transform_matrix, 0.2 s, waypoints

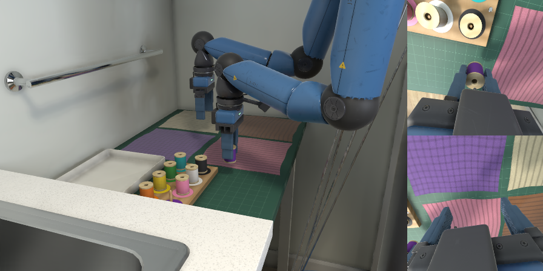R 487 -226 112, 0 0 -100, 0 -100 0, 94. L 352 13 76, 0 0 -100, -8 -100 0, 32. Base. Camera 180 846 437, 26 -90 -35, -96 -27 -3
right matrix: 1.000 0.000 -0.001 0.487 0.000 -1.000 0.000 -0.226 -0.001 0.000 -1.000 0.112; gripper: 0.094
left matrix: 0.996 -0.084 0.003 0.352 -0.084 -0.996 -0.004 0.013 0.004 0.004 -1.000 0.076; gripper: 0.032
base: 0.000 0.000 0.000

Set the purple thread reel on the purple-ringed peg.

right matrix: 1.000 0.000 0.000 0.487 0.000 -1.000 0.000 -0.226 0.000 0.000 -1.000 0.112
left matrix: 0.996 -0.084 0.000 0.359 -0.084 -0.996 -0.002 0.028 0.000 0.002 -1.000 0.097; gripper: 0.027
